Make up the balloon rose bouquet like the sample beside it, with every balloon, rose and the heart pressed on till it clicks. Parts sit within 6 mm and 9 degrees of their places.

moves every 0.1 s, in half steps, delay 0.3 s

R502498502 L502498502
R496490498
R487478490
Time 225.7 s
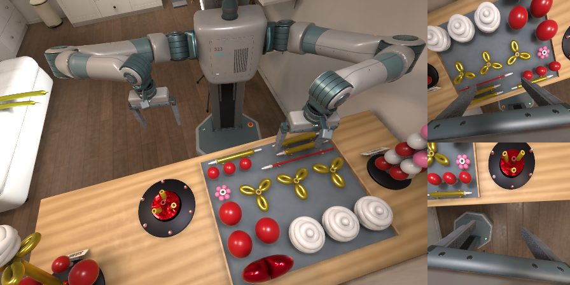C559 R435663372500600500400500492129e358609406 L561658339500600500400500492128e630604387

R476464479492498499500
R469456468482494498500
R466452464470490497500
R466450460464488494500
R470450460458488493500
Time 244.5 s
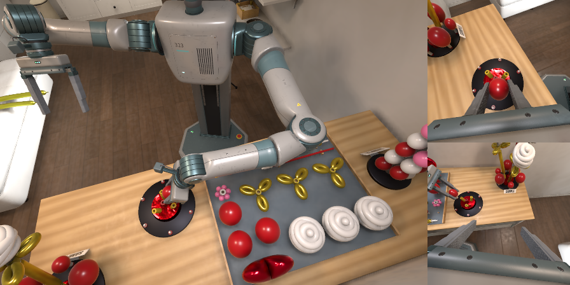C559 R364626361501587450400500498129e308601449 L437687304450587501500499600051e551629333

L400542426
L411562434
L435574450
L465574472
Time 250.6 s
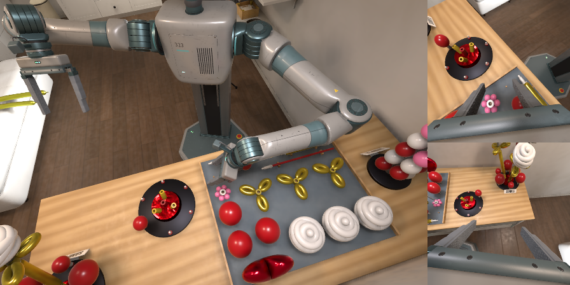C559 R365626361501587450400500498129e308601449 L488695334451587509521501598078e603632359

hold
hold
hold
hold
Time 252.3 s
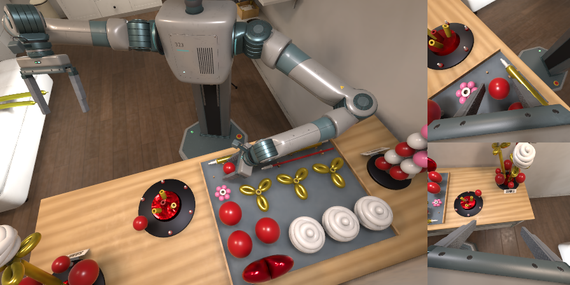C559 R365625361501587450400500498129e308601449 L499712342451586513525500597078e609639366

hold
hold
L500496500
L500480500
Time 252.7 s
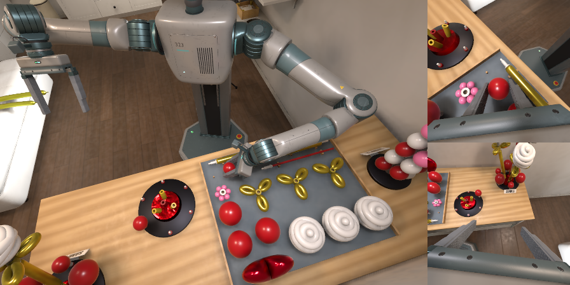C559 R365625361501587450400500498129e308601449 L499712342452587513525500597053e609639366

L500456500
L498418498e505460494
L491394491e498450486
L469398468e472454463
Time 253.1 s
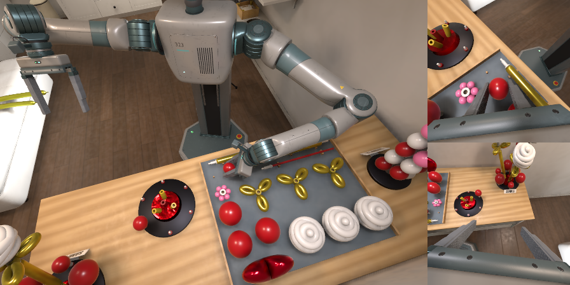C559 R365626360501587450400500498129e308601449 L499710342452587513525500597051e609638366

L442422443
L420460421
L410492409
L408518407
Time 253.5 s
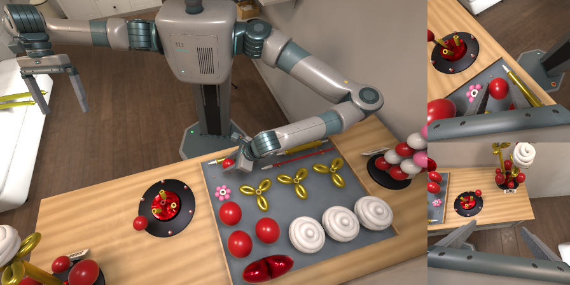C559 R365625361501587450400500498129e308601449 L498696340451587512525500597051e609631364

L408530407
L410538407498498500500e388522437
L410542407e386522443
L410544407e383522449
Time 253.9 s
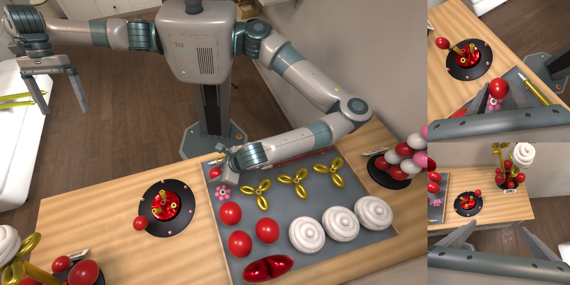C559 R364626360501587450400500498129e308601449 L483692326452587514526499597051e594631351

L413542410
L428536426
L448528444
L471516469
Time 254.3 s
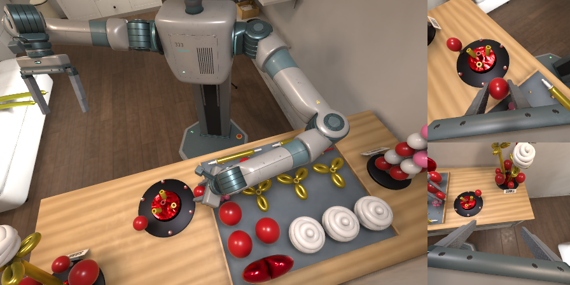C559 R365626361501587450400500498129e308601449 L468699310452587514525499597051e575635341

hold
hold
hold
hold
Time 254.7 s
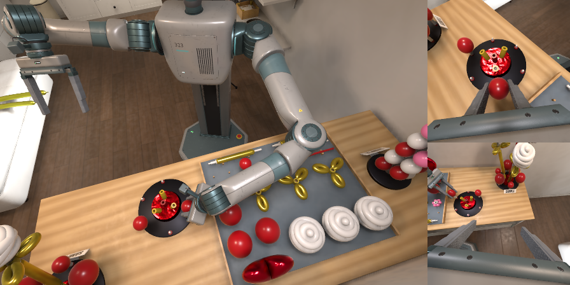C559 R364626360501587450400500498129e308601449 L457704299452587513525499597052e561639337

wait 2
L502500502498500504500
L504500502497500506500
L504502502
L504504502
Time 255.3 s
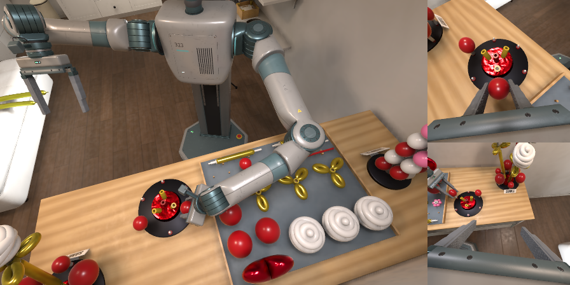C559 R364626361501587450400500498129e308601449 L457705298452587512525500597054e561639337

L500510502
L500514502
L502516502
L502520502
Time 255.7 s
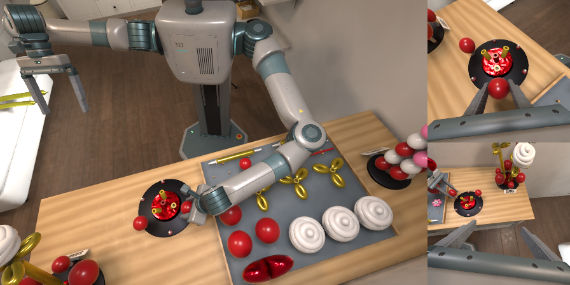C559 R365626361501587450400500498129e308601449 L457705299450586512525501597054e562640337

L504530500
L502536500
L502528500498500500500
L502528500
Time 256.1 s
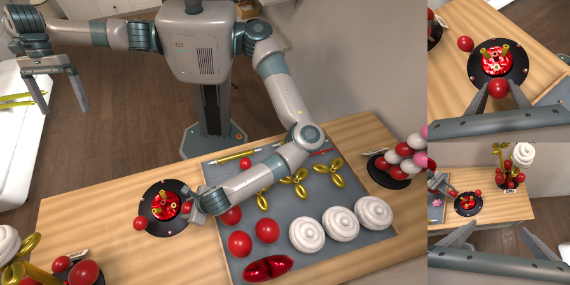C559 R364626361501587450400500498129e308601449 L457709299450586512525501597054e562642338

hold
L502524500
L502510502
L502498502e498490498
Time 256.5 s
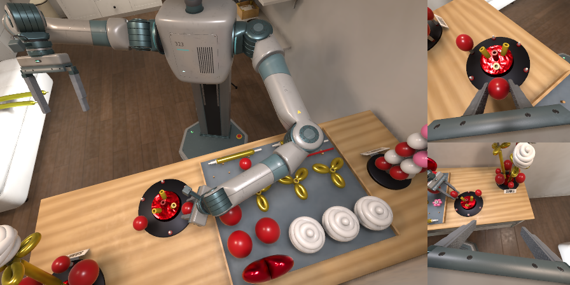C559 R365625361501587450400500498129e308601449 L457710299449585511525503597054e562643338

L502494502
hold
hold
hold
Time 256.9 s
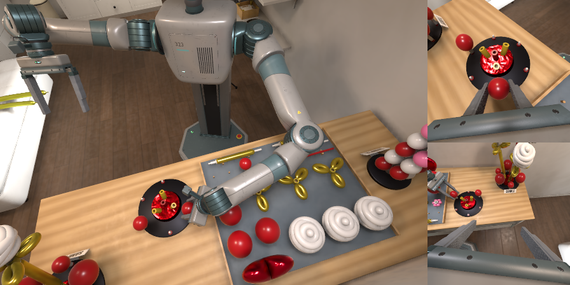C559 R364626361501587450400500498129e308601448 L457710299449585511525502597054e562643338

L502494500500500500524
hold
hold
hold
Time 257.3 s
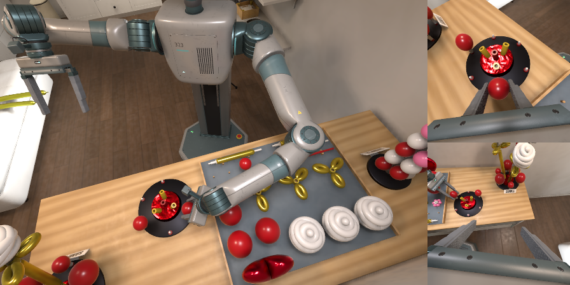C559 R364626360501587450400500498129e308601449 L457710299450586511525502597054e562642338

L508490501
L518472500
L536448502500502500500
L560424507500506500500
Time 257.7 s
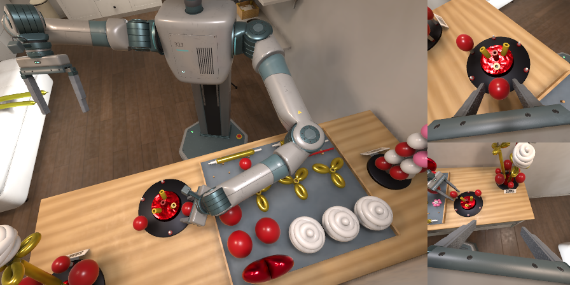C559 R364626361501587450400500498129e308601449 L457709298450586511525502597078e562642338

L580416523500510500500
L596422545502512498500e584458525
L603442568502514498500e593466535
L606458582502514498500e602474546
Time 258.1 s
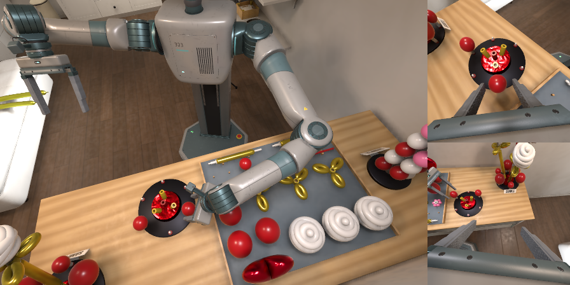C559 R364626361501587450400500498129e308601449 L465698299450586512527503596078e570636339

L606474592502514498500e603482554
L604484598502514500500
L601492602502512498500
L599496604502512498500
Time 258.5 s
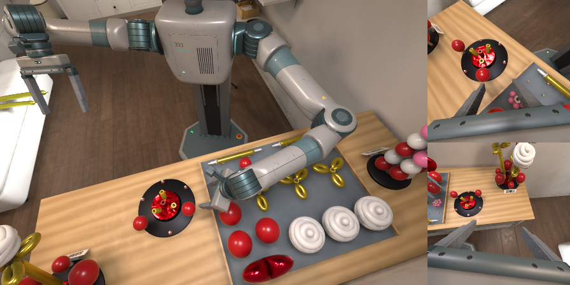C559 R364626361501587450400500498129e308601449 L480691309452586515533502594078e582632344

L599498606502512498500
L599502606502514498500
L599506604502514498500e583492584
L597514603502514498500e577486585
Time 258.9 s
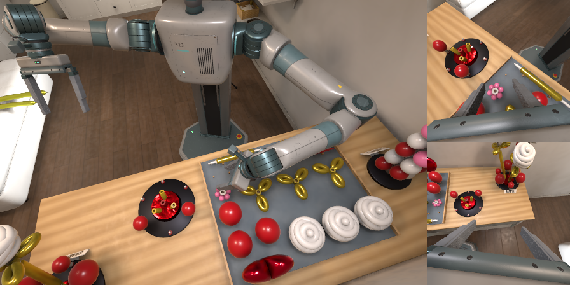C559 R365625361501587450400500498129e308601449 L497689326454587519540502592078e600630355

L579524585502512498500e562494573
L552538556e535504546
L523538527
L507528509502502500500
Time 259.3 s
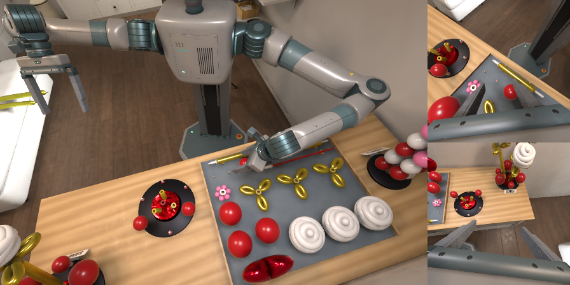C559 R365625361501587450400500498129e308601449 L513690343456587522547501589078e615629370

hold
hold
hold
L500512502
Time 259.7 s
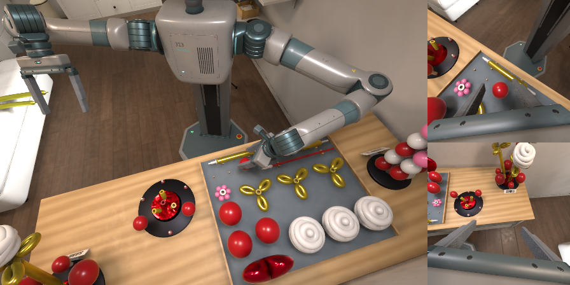C559 R365626360501587450400500498129e308601449 L518696348456587524549500587078e619630376

L500528500
L500552502
L502566502
L500566502
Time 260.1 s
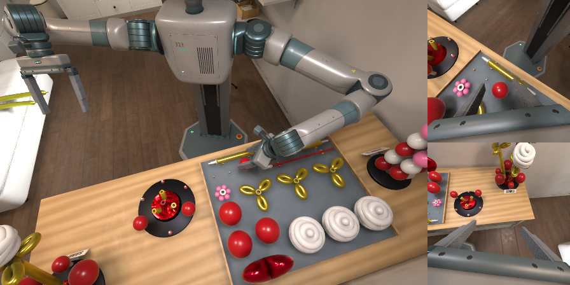C559 R365625361501587450400500498129e308601449 L518698348457587525549500587078e619631376

L502554502
L500534502
L502518502
hold
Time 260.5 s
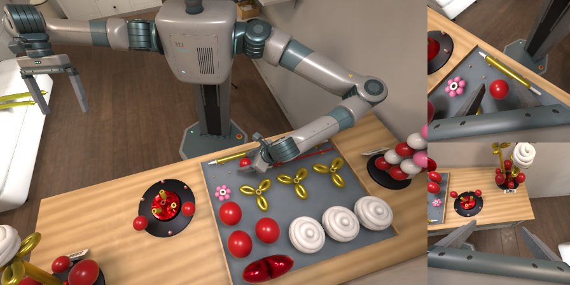C559 R365625361501587450400500498129e308601449 L518709348456587525549500587078e618635376

hold
L500500500
L500500502500500500470
hold
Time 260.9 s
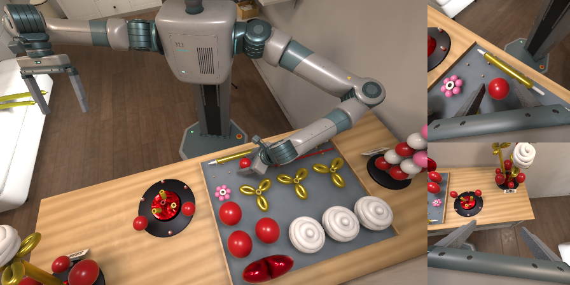C559 R365625361501587450400500498129e308601449 L518711348457587525549500587078e618636376

hold
hold
L502488502
L502468502
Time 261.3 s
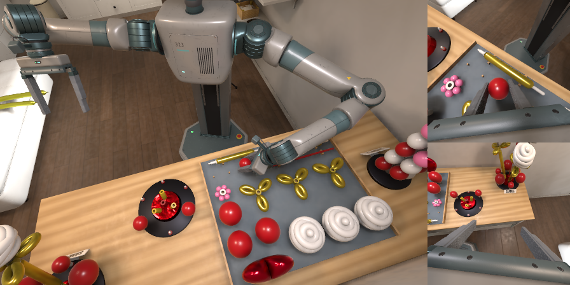C559 R365625361501587450400500498129e308601449 L518711348457587525549500587053e618636376

L498436500
L494404499
L472392497e491458477
L440400493e465470450
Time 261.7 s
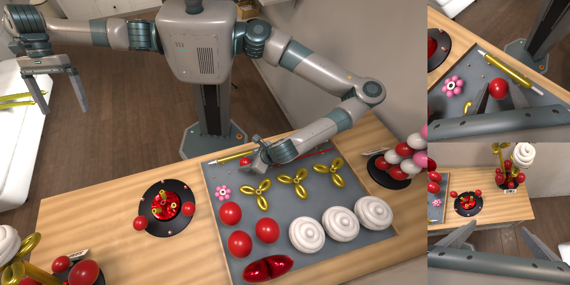C559 R365626360501587450400500498129e308601449 L518709348457587525549500587051e618635376

L405430487e436482420
L379462482
L367490481
L363508481
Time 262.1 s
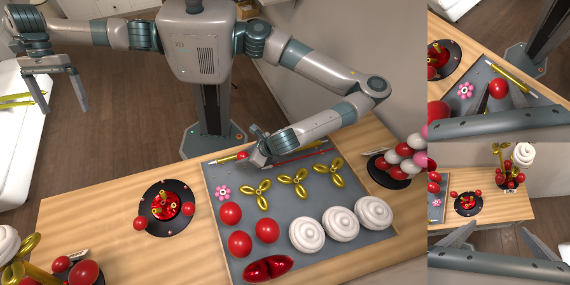C559 R365625361501587450400500498129e308601449 L512692347457587524549500587051e617630373

L365518481
L367524483e382522420
L367526483
L367528481
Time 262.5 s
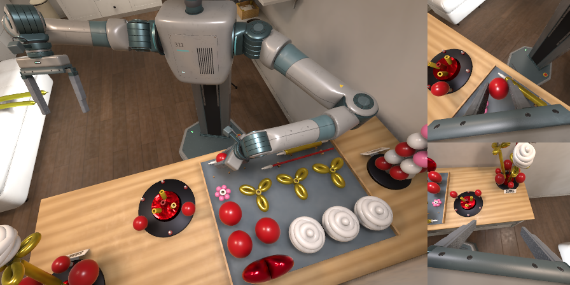C559 R365626360501587450400500498129e308601449 L490690344457587525549499587051e602631357

L367528481
L367528481
L367528481e372518458
L367528481
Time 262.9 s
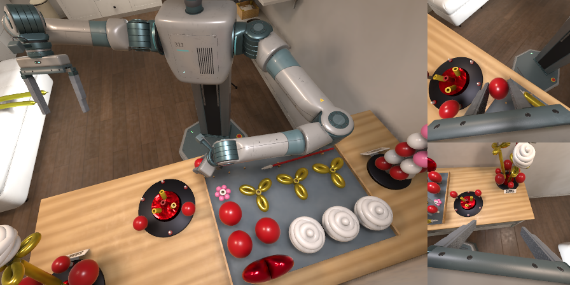C559 R364626361501587450400500498129e308601449 L464696340457587525549499587051e576636342

L369528479
L371526482
L385524483
L407518486
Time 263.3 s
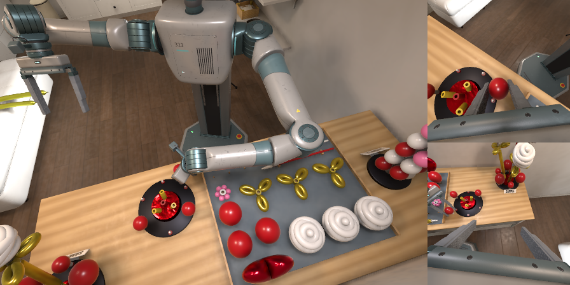C559 R364626361501587450400500498129e308601449 L441701336457587525549499587051e554639335

L441512489
L470504495
hold
hold
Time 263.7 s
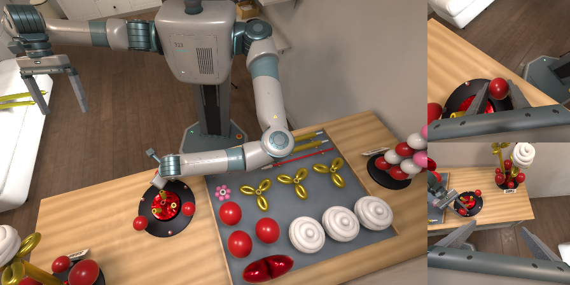C559 R364626361501587450400500498129e308601449 L425704334457587525549499587051e539642334

hold
hold
L504498502498500502500
L506496503
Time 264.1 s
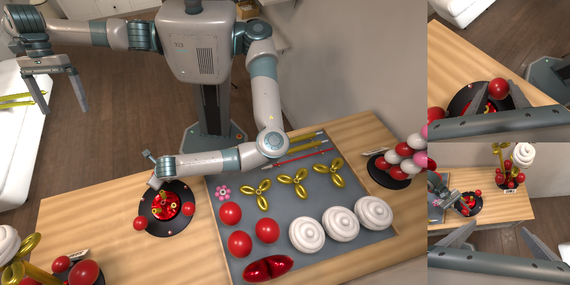C559 R365626361501587450400500498129e308601449 L422705333457587525549500587054e535643333

L506500503
L504504500
L502510500
L502512500
L502516502e496506502
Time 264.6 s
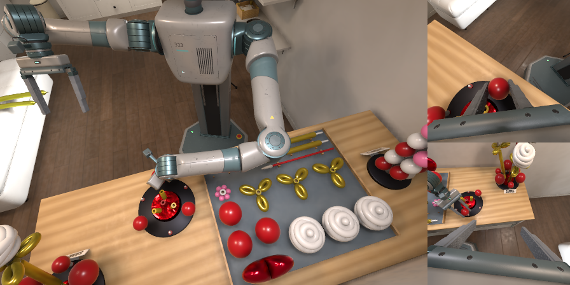C559 R364626361501587450400500498129e308601449 L423705333456587524549501587054e536643334

L504520502e498506502
L504530502
L502534502
L502526502
